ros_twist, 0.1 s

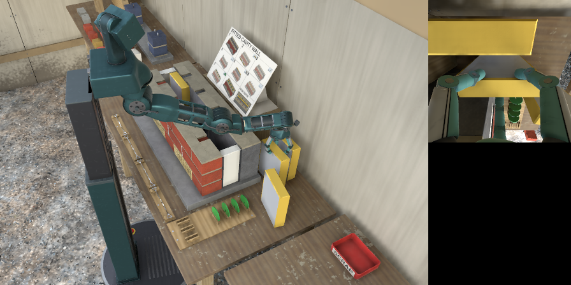R 673 -17 972, 0 0 -100, -27 -96 0, 61, tips 0 -39 153, 35 20 153, -33 19 154. Base. Camera 79 -1233 2245, 17 71 -68, 97 -23 0

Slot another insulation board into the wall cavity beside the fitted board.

twist: {linear: {x: 0.000, y: 0.000, z: 0.000}, angular: {x: 0.00, y: 0.00, z: 0.00}}
gripper: {position: 0.045}
thumb: {thumb_x: 0.000, thumb_y: 0.000, thumb_z: 0.000}
index: {index_x: 0.000, index_y: 0.000, index_z: 0.000}
middle: {middle_x: 0.000, middle_y: 0.000, middle_z: 0.000}
cmd_vel: {linear: {x: 0.000, y: 0.000}, angular: {z: 0.00}}
